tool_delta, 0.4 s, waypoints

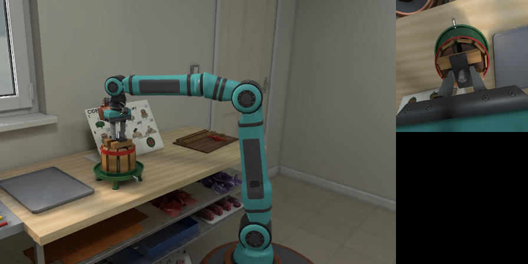R -335 461 1465, -1 100 0, -68 0 -73, 36. Base. Camera 671, 1 28 96, 100 -4 0

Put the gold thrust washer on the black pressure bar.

R500500496500500500515 B500500500
